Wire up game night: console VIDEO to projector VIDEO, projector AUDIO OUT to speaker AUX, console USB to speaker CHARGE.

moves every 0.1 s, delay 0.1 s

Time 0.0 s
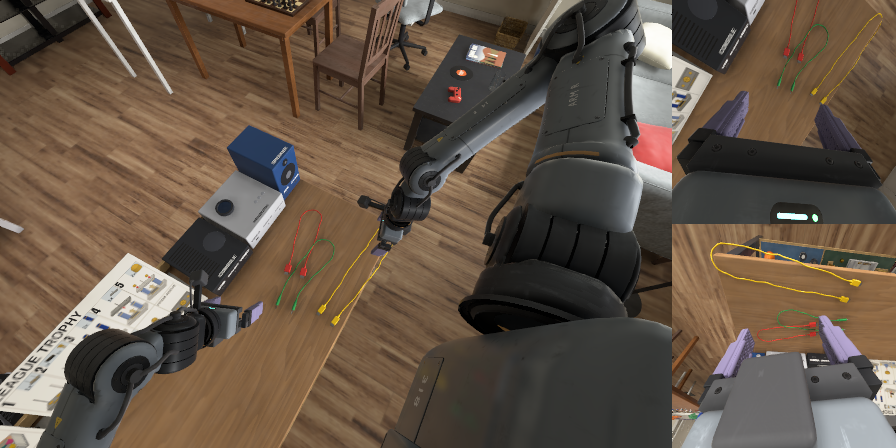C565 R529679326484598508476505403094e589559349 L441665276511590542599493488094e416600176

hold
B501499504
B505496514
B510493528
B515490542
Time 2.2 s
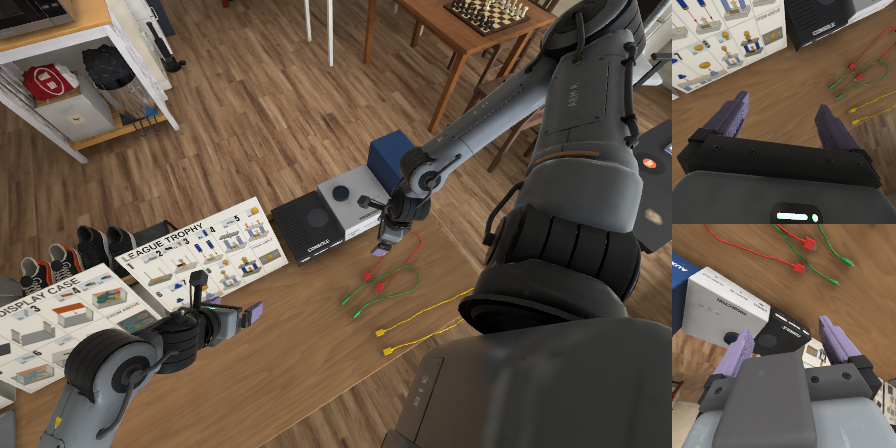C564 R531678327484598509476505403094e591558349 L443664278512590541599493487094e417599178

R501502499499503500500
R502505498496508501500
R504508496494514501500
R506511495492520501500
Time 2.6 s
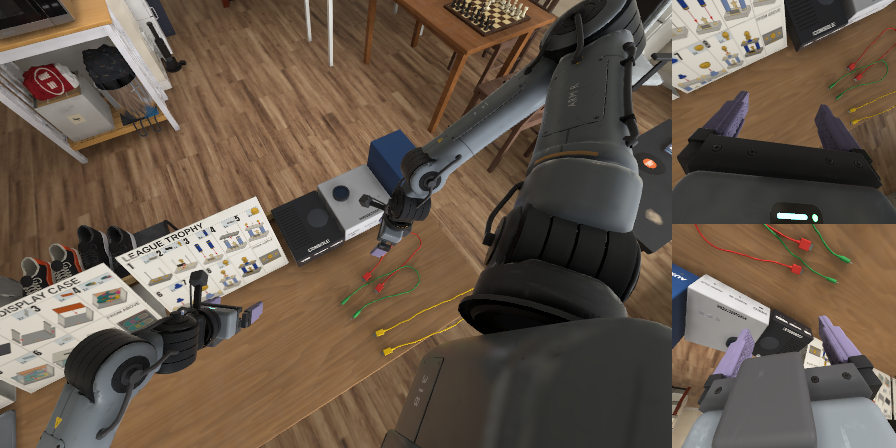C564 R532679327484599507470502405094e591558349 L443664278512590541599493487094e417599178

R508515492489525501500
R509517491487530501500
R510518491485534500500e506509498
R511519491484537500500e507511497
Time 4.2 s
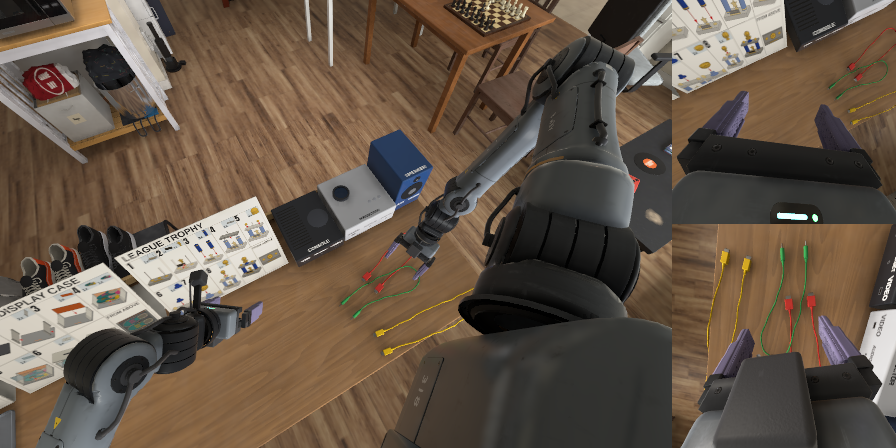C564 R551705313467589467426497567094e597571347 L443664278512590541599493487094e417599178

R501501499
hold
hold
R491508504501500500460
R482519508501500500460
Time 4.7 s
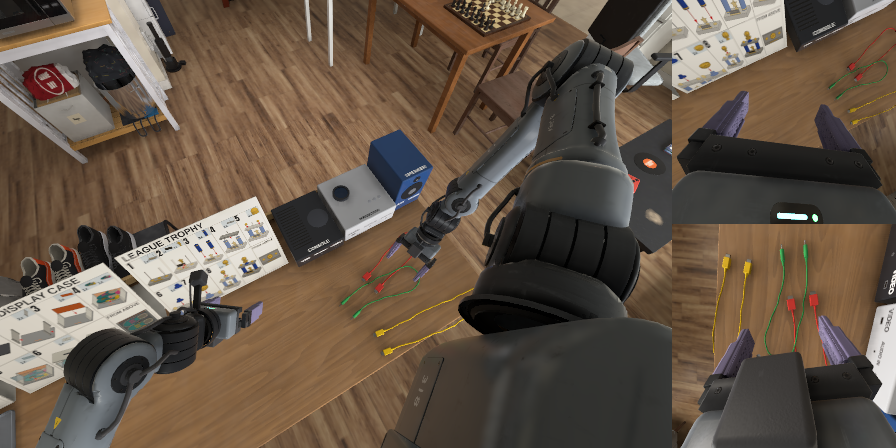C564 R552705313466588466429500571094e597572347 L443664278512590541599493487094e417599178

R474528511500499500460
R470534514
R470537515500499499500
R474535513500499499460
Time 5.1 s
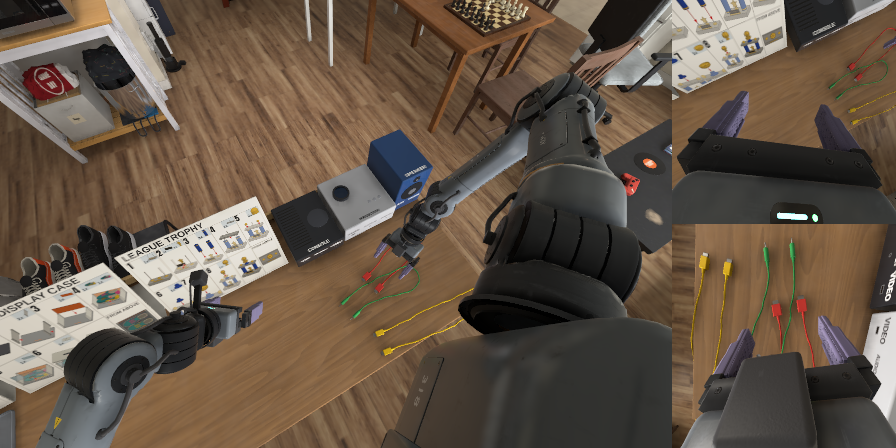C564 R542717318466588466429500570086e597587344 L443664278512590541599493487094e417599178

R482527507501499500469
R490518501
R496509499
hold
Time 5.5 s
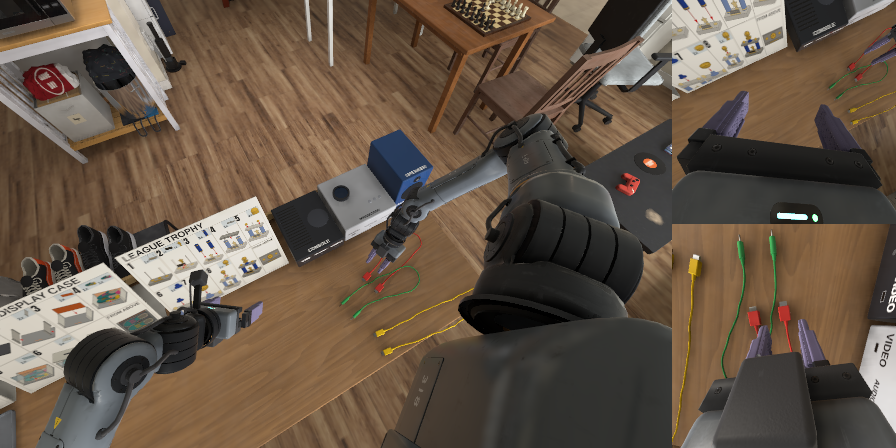C564 R533729321467588466428500569041e594602341 L443664278512590541599493487094e417599178

hold
hold
R498511496500500500493
R495521493
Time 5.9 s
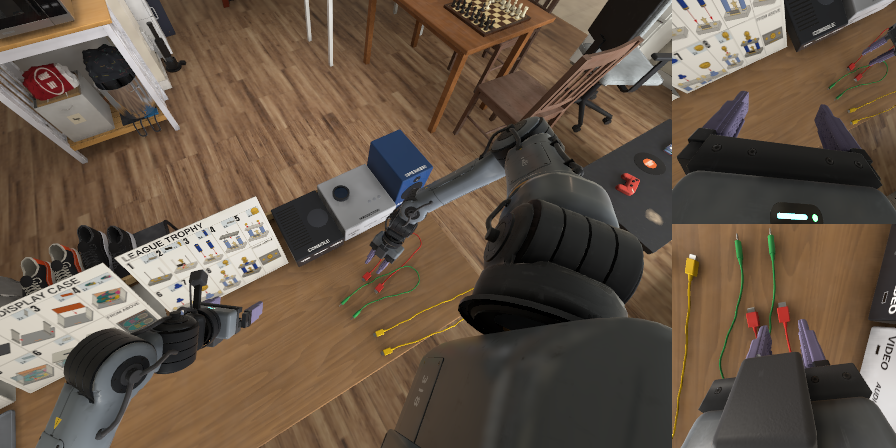C564 R533730321467588466428500569041e594603341 L443664278512590541599493487094e417599178

R493524491
R493522494500500500500
R494518495
R496514495
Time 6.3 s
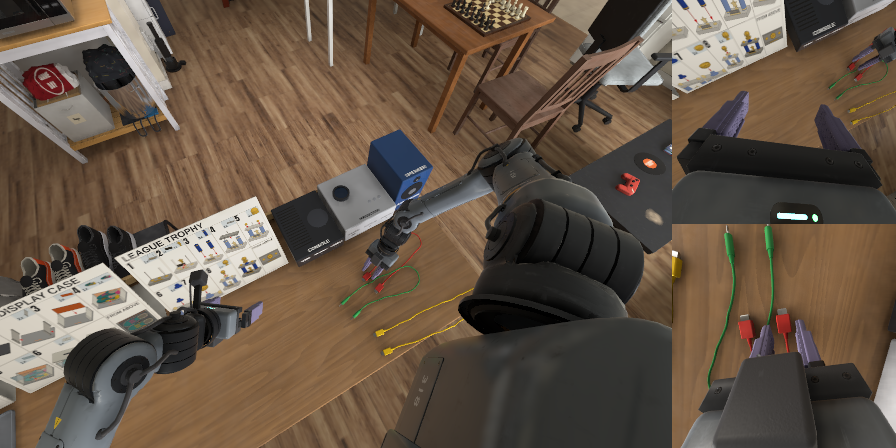C564 R530740318467588466428500569034e590612337 L443664278512590541599493487094e417599178

R498507498
R499502500
R500501500500500500466
hold
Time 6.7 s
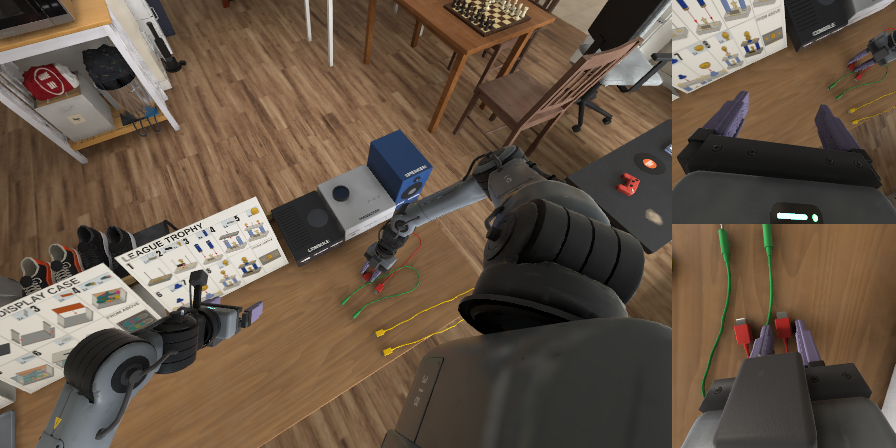C564 R529743317467588466428500569034e589616335 L443664278512590541599493487094e417599178

hold
hold
hold
hold
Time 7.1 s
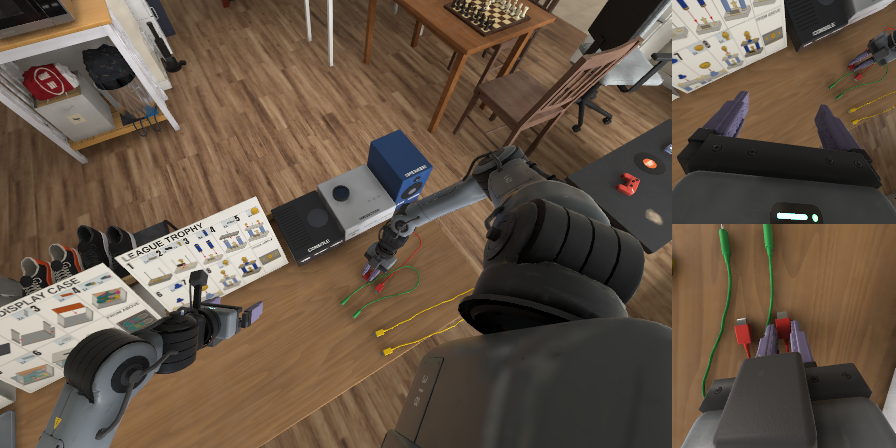C564 R529743317467588466428500569020e589616335 L443664278512590541599493487094e417599178

hold
hold
R499490500500504500500
R497480501500508500500
R496480503500513500500
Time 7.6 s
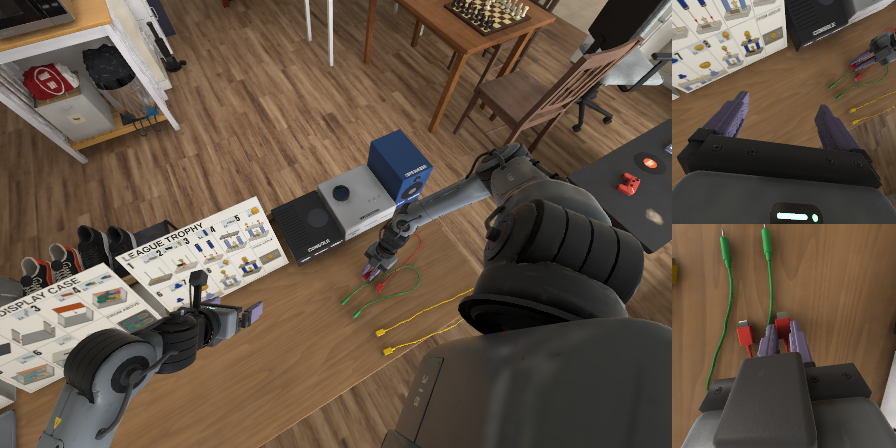C564 R529740317466588467431500572020e590614335 L443664278512590541599493487094e417599178

R493484503500517500500
R492489503500518500500
R492492503500518500500
R492493504500518501500
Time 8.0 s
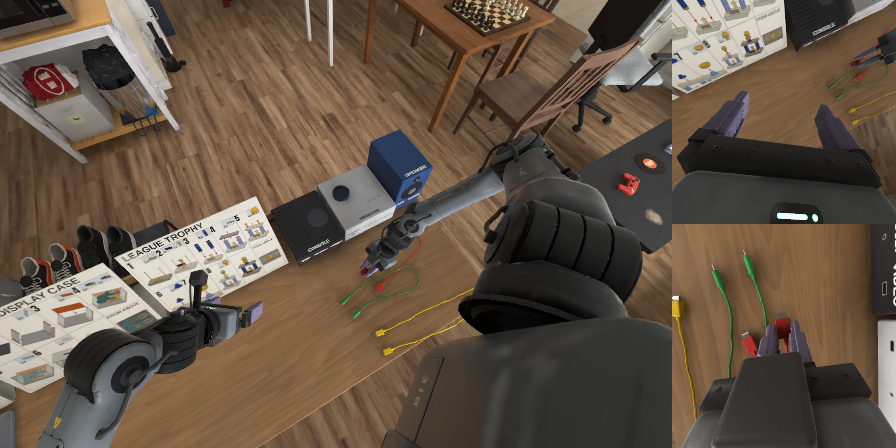C564 R526734318459588477451500587020e595609336 L443664278512590541599493487094e417599178

R492494504500519500500
R492496504500519500500
R491496503500518500500
R492497503500518500500
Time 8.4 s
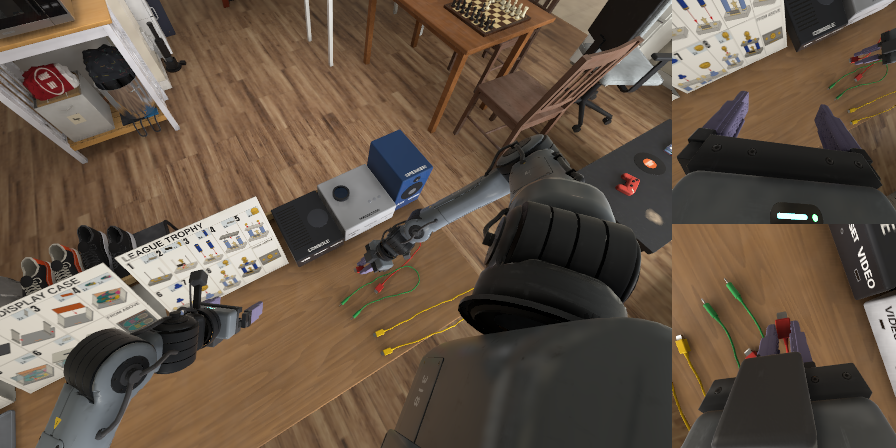C564 R522732320454588489478500598020e598608335 L443664278512590541599493487094e417599178

R492497504500519500500
R492498504501519500500
R493498504501518500500e501506495
R493499504500518500500
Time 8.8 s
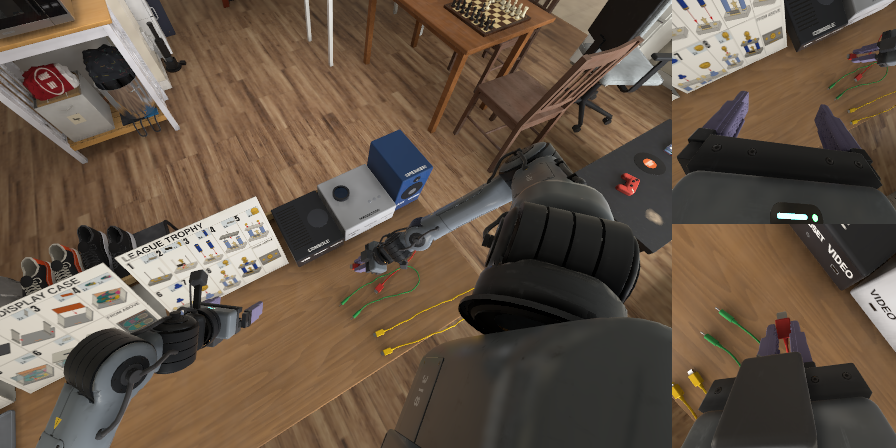C564 R519730322453588503507500600020e600610332 L443664278512590541599493487094e417599178

R492499505500518500500
R492499503500519500500
R493500504500519500500
R493501504500518500500
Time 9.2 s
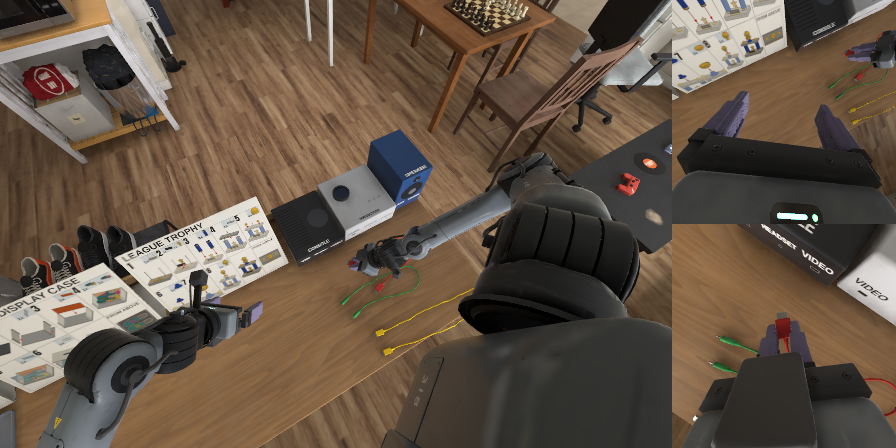C564 R515730323456588516535500594020e600614329 L443664278512590541599493487094e417599178

R493501504501518500500
R493501504501518500500
R493502504500519500500
R493503505500519500500
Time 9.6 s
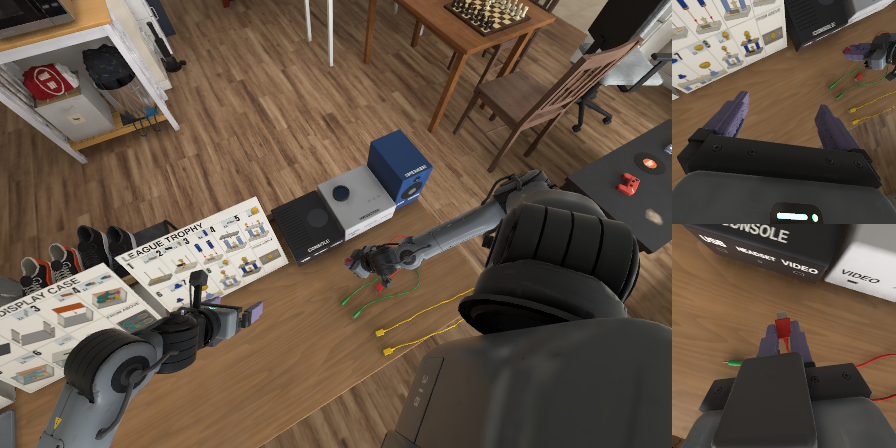C564 R513730325461588527557500582020e600621323 L443664278512590541599493487094e417599178

R493503506500518500500
R492504507500518500500
R492506510501518500500
R491510514501516500500
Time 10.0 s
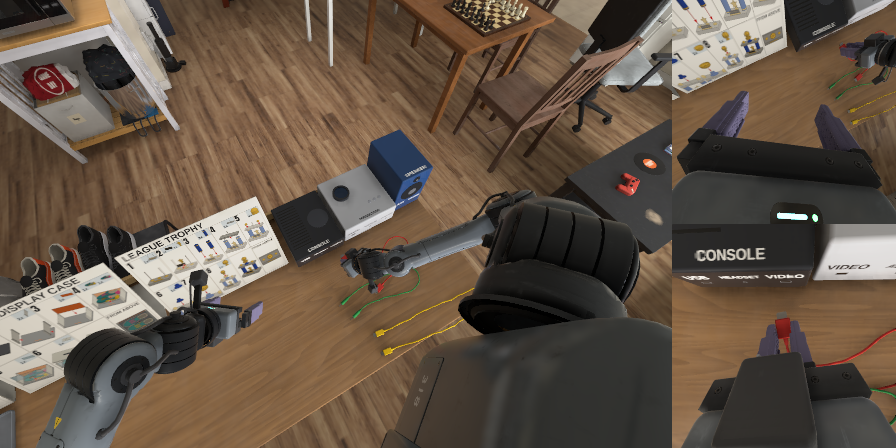C564 R509732328471588538580500560020e597628317 L443664278512590541599493487094e417599178

R490511518500512500500e484514493
R492508516500507500500
R495503512
R498501505
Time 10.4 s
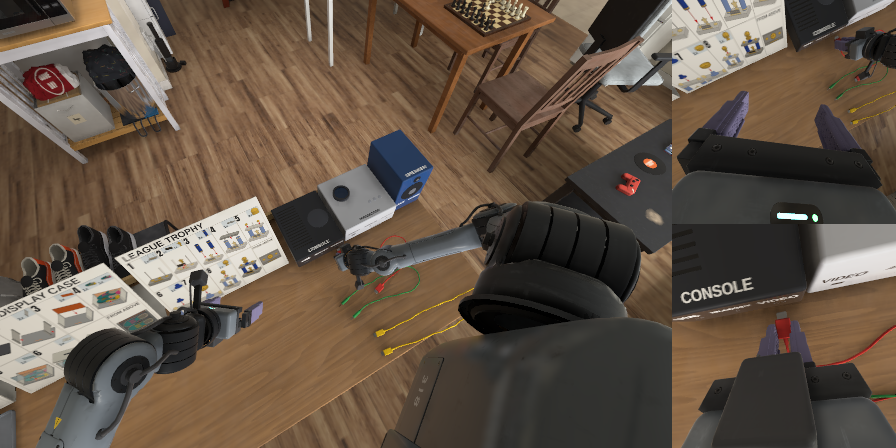C564 R505736335478588542588500547020e591634313 L443664278512590541599493487094e417599178

hold
hold
hold
R499500501
R498500503
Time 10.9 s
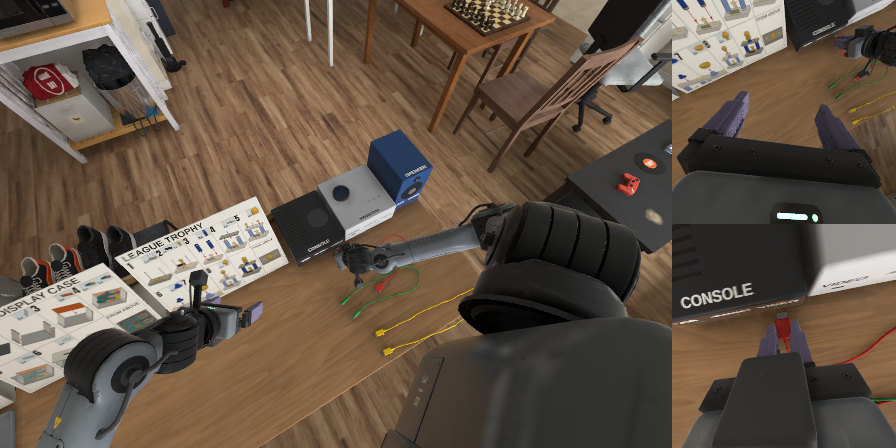C564 R505736336478588542588500547020e590635313 L443664278512590541599493487094e417599178

R497500504499499500500
R497500504
R498499505
R498500504
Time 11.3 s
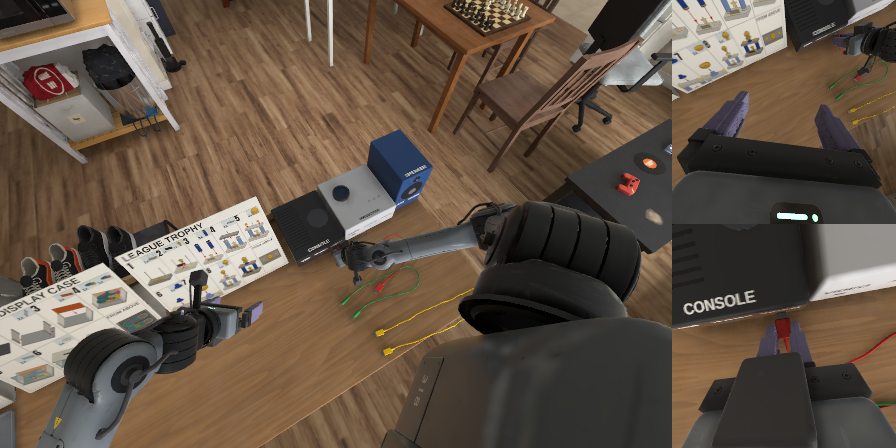C564 R504736338477588542588500548020e590635313 L443664278512590541599493487094e417599178

R497499505
R496499506
R495498508
R495498509
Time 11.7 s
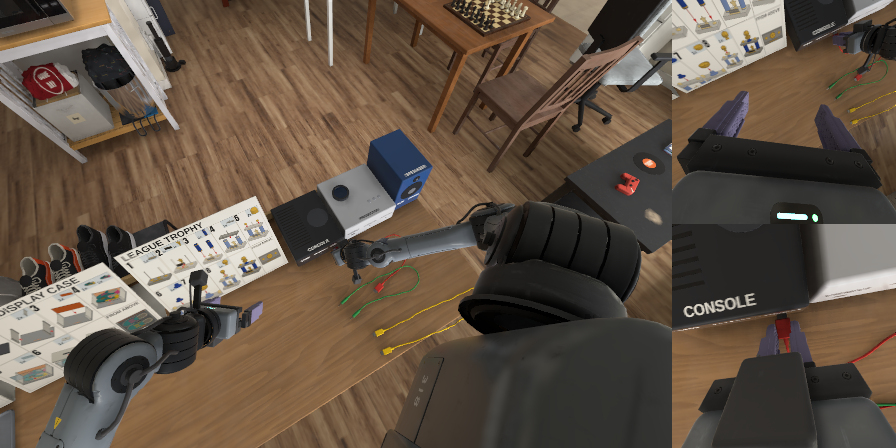C564 R503736339478589541588500548020e589635313 L443664278512590541599493487094e417599178

R494498511
R493498512
R493498512
hold
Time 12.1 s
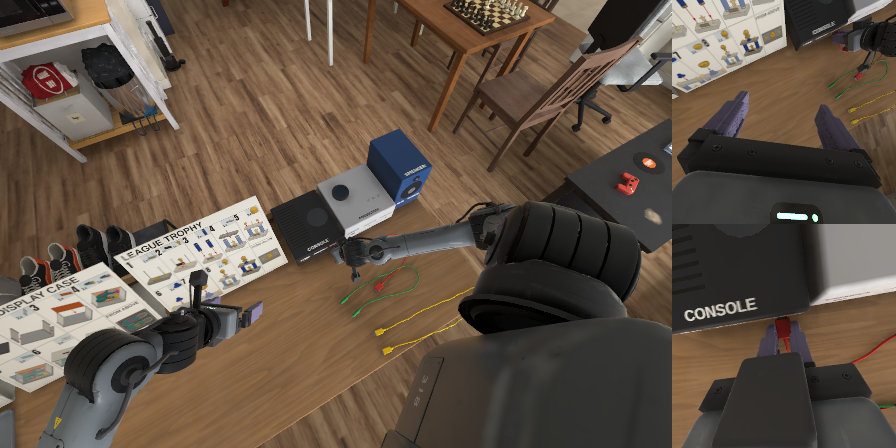C564 R503736340478589540588500548020e589635314 L443664277512590541599493487094e416599178

hold
hold
R497498505
R499499501502500501517
hold
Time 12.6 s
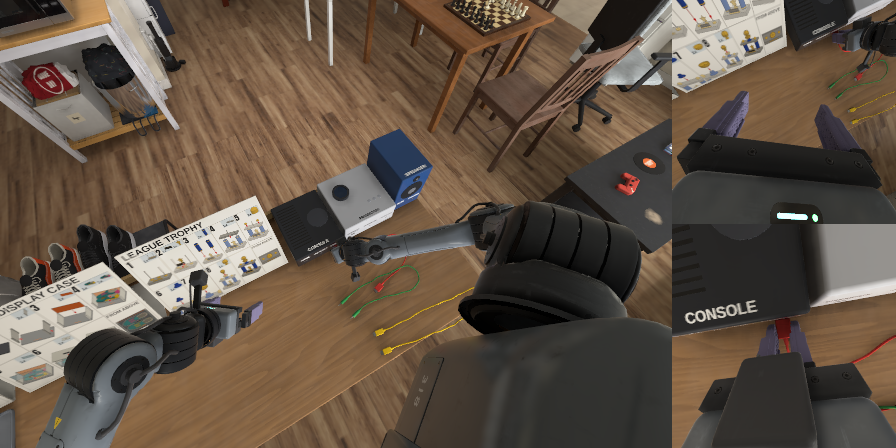C564 R503736340478589540588500548020e589635314 L443664278512590541599493487094e417599178

R499499501
hold
hold
hold
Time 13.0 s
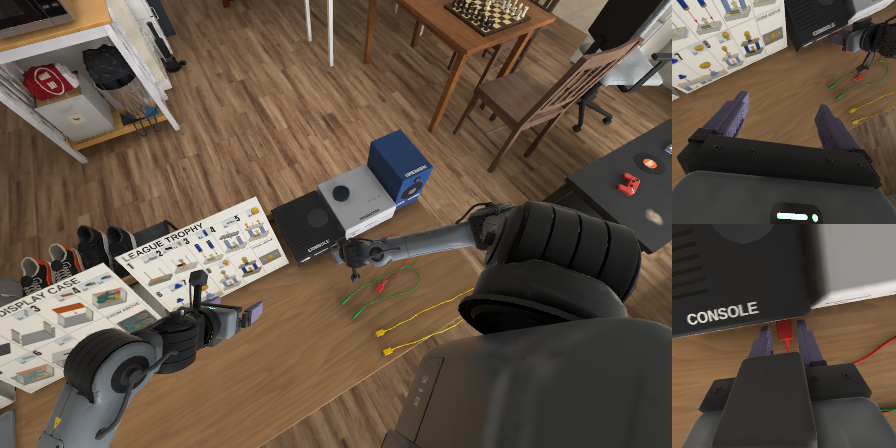C564 R503736340477588542588500548037e589635313 L443664278512590541599493487094e417599178

R501499499
R503490495
R506480491500499500504
R510479489500493500500
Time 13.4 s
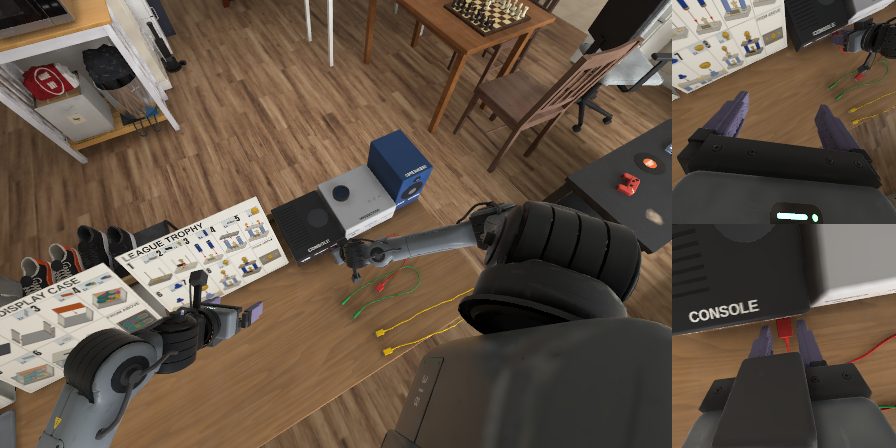C564 R503734339477588542588500548037e590634314 L443664278512590541599493487094e417599178

R513483488500486500500
R514490488500483500500e515476518
R513496490500482500500
R512498491500482500500
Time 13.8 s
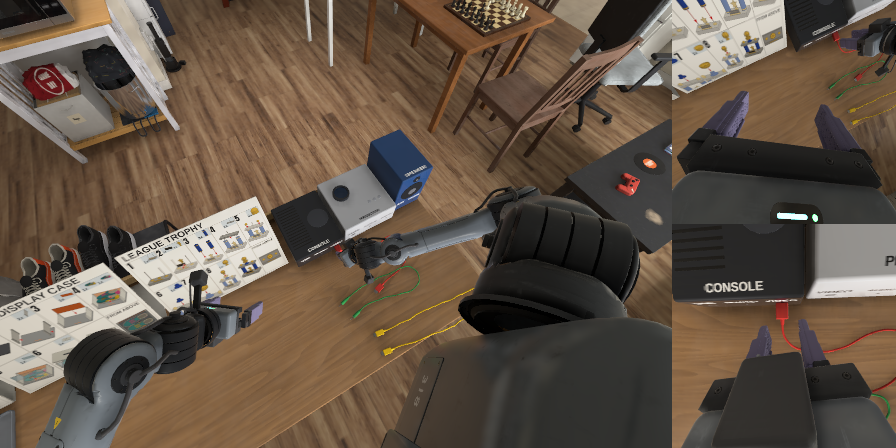C564 R508727334470588537578500563041e598625319 L443664278512590542599493487094e417599178

R512498491499481500500
R513499491499481500500
R513499492500482500500
R513499491500482500500
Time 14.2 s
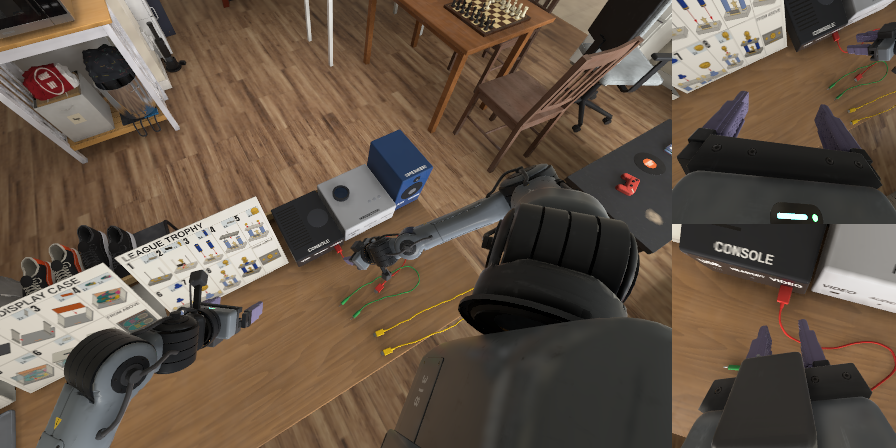C564 R513726331462588528560500580041e602617326 L443664278512590541599493487094e417599178

R513499491500482500500
R513499491500482500500
R513499491500482500500
R514500491500482501500
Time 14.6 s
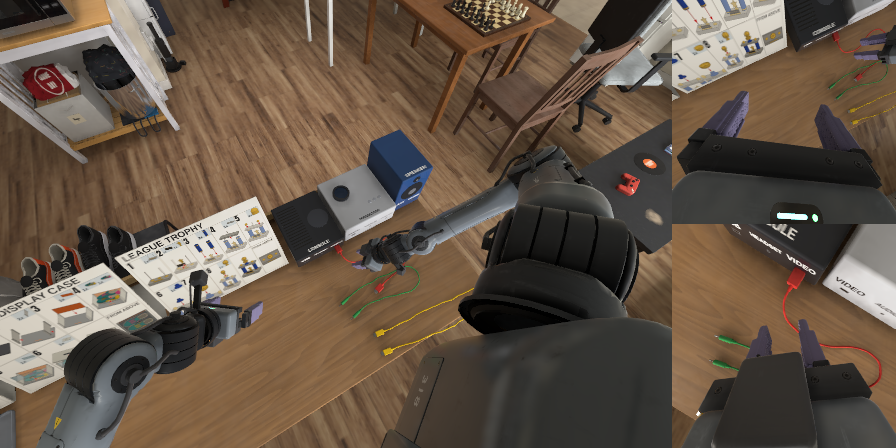C564 R520725326455588515532500595041e603609330 L443664278512590541599493487094e417599178

R514500491500482500500
R514500492500482500500
R514500492499482500500
R515501491499482500500
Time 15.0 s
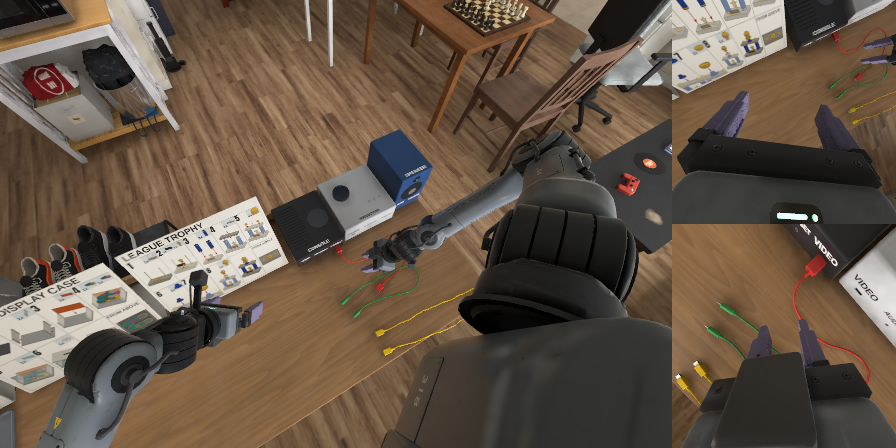C564 R526725322452588502505500600041e603603334 L443664278512590541599493487094e417599178

R514501492500482500500
R515501491500482500500
R515501492500482500500
R516501492500481500500
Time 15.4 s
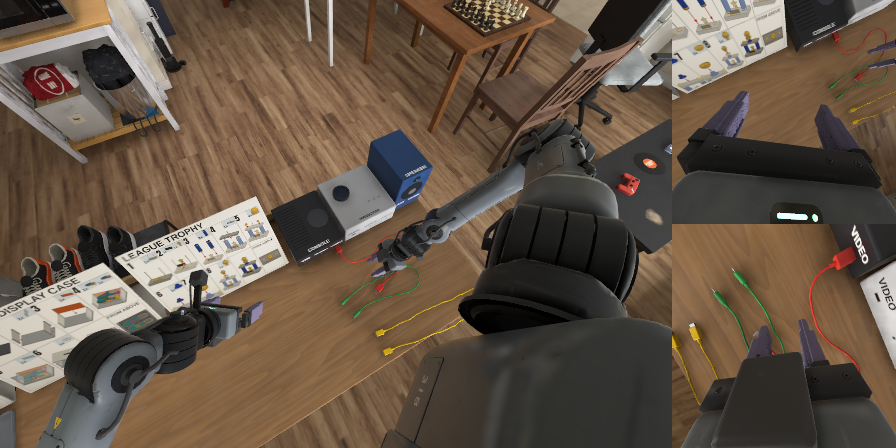C564 R532726318454588489477500597041e603599336 L443664278512590541599493487094e417599178

R516501491500482500500
R516502492500482500500
R515502492499482500500
R514502492499483500500
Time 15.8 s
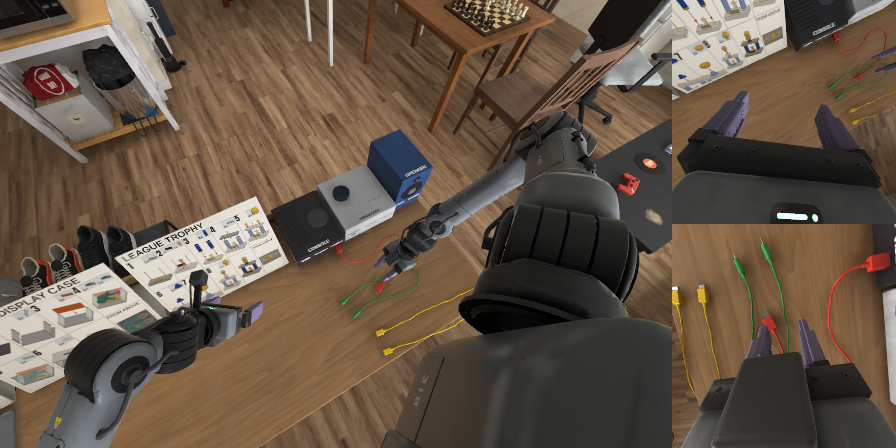C564 R539726315458588478453500589041e602597338 L443664278512590541599493487094e417599178

R512503492500485500500
R507507493500490500500
R502509494500495500500
R499506496500498500500
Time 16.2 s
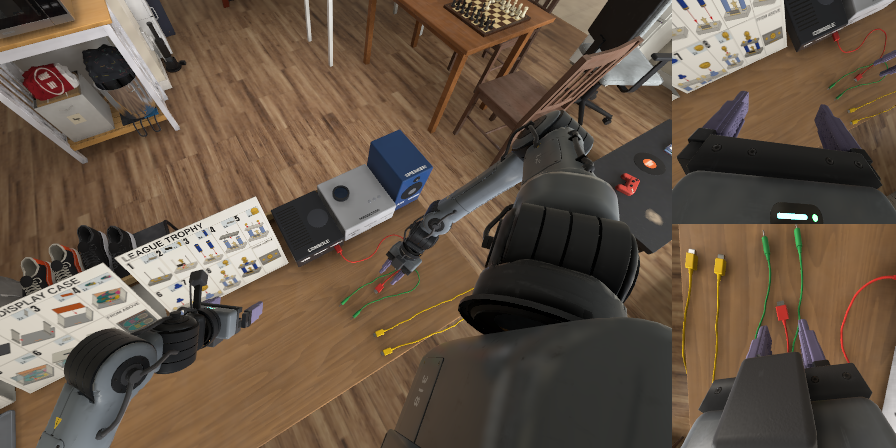C564 R544728311465588468433500574041e601598338 L443664278512590541599493487094e417599178

hold
hold
R500500500
R500502499500500500494
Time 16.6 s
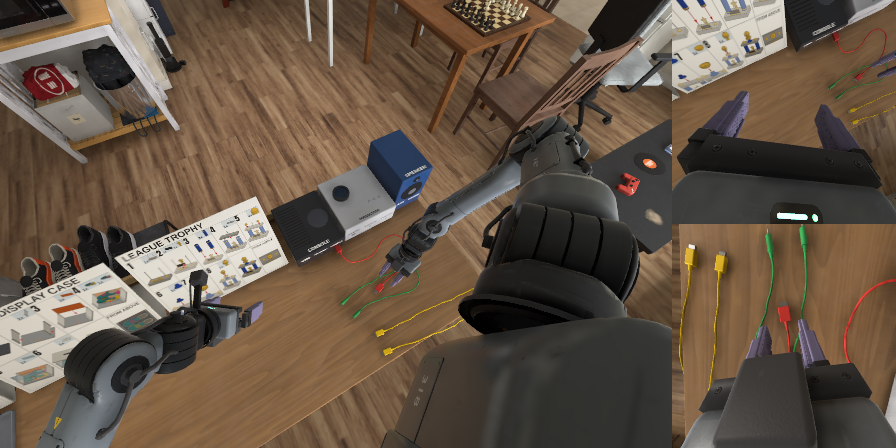C564 R544730310465588467431500573041e601600338 L443664278512590541599493487094e417599178

R497511497500499500500
R493520494500498500500
R491524492
R492523493500499499500
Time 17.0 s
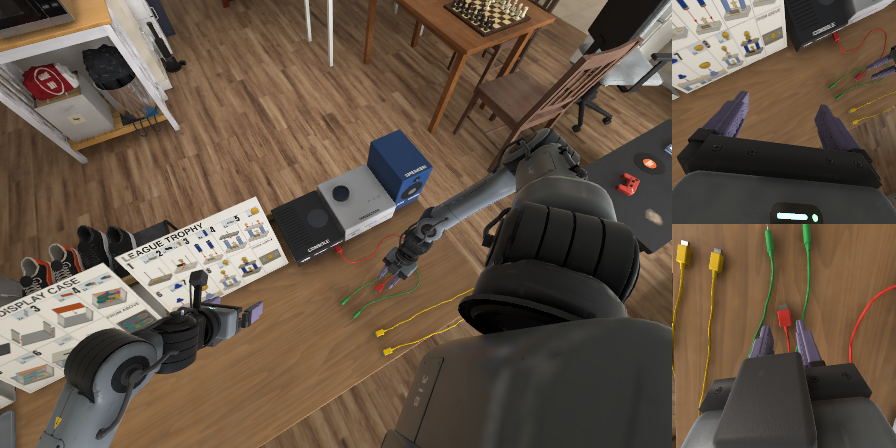C564 R542736308466588466430500571035e600605335 L443664278512590541599493487094e417599178

R494519495
R495515496
R498508498
hold
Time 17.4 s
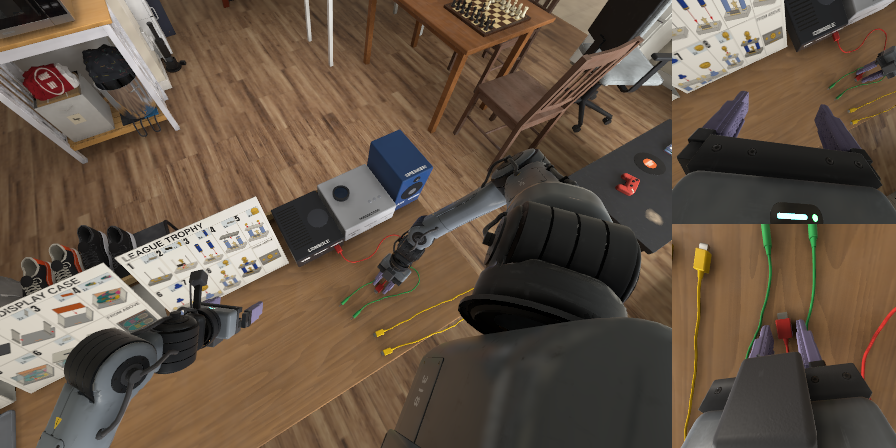C564 R540743306466588466429501571035e597614331 L443664278512590541599493487094e417599178

hold
R500500500500500500465
R500500499
hold
hold
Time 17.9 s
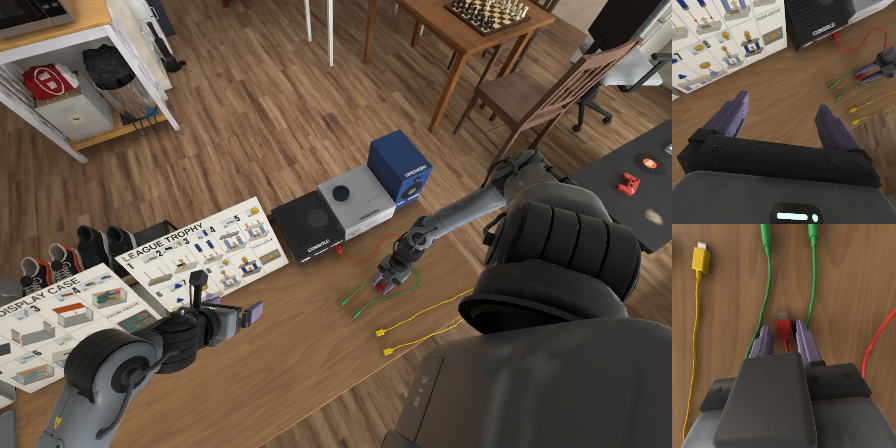C564 R540744306467588466429501571035e597615331 L443664278512590541599493487094e417599178

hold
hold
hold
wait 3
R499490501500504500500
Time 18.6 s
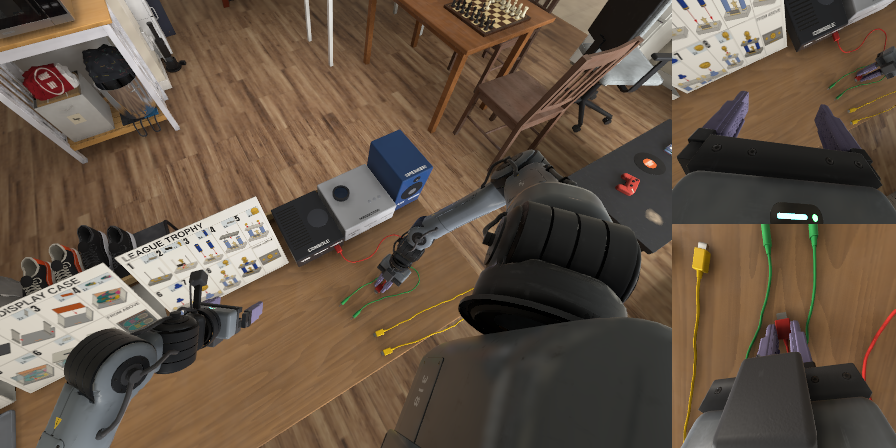C564 R540744306467588466429501571020e597615331 L443664278512590541599493487094e417599178

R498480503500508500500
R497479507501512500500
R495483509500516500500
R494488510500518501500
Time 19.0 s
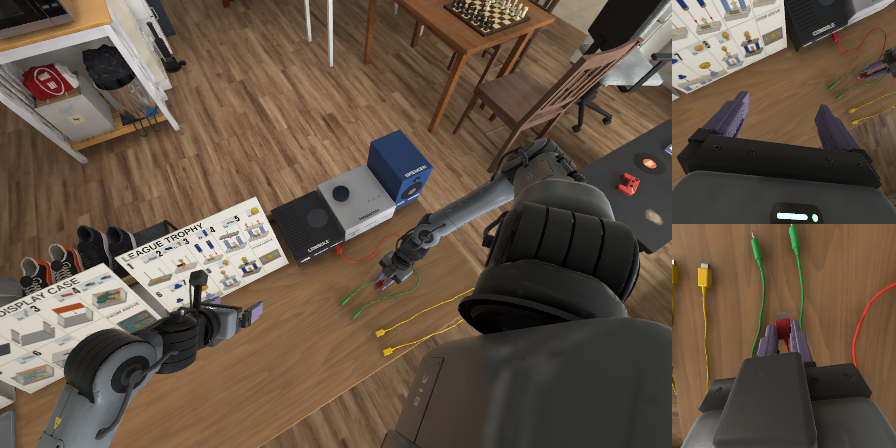C564 R538736308462588472441500580021e600609333 L443664278512590542599493487094e417599178

R493492512500518501500
R493495512500518500500
R493496513500518500500
R494496512500518500500
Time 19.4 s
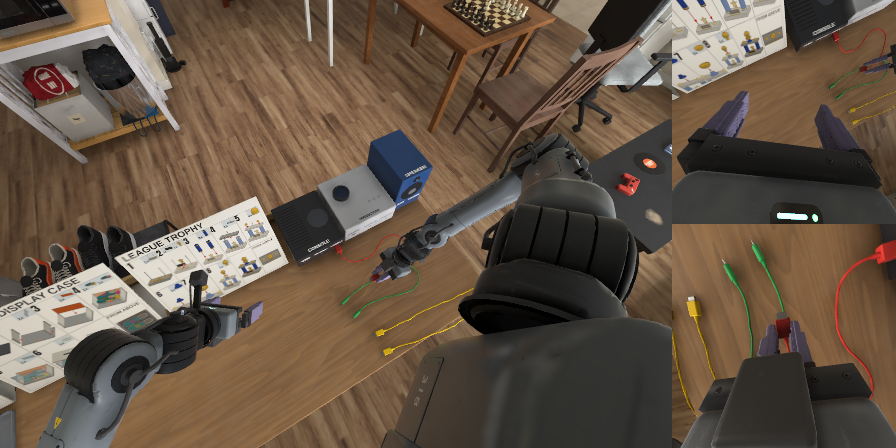C564 R536733313455588483465500594020e603606333 L443664278512590541599493487094e417599178

R494496513500519500500
R494497513500519500500
R494497513501518500500e502501498
R494498512501518500500
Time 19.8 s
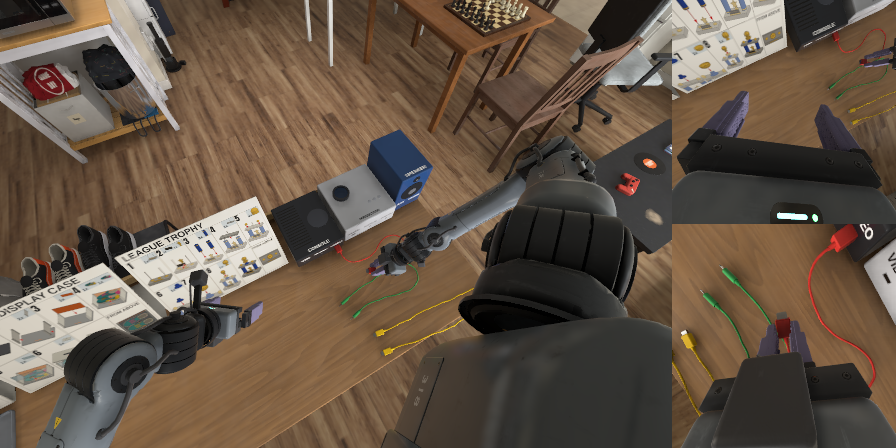C564 R533731318453588495490501599020e605605331 L443664278512590541599493487094e417599178

R494498514500518500500
R494498513500518500500
R495499513500518500500
R495500512500518500500
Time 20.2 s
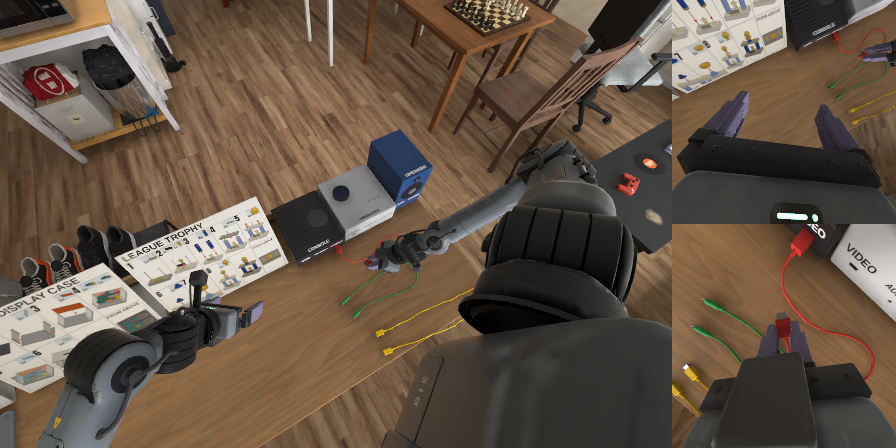C564 R530730325453588510521500598020e606607329 L443664278512590541599493487094e417599178

R495500513500518500500
R494500514501519500500
R495501513501518500500
R495502512500518500500
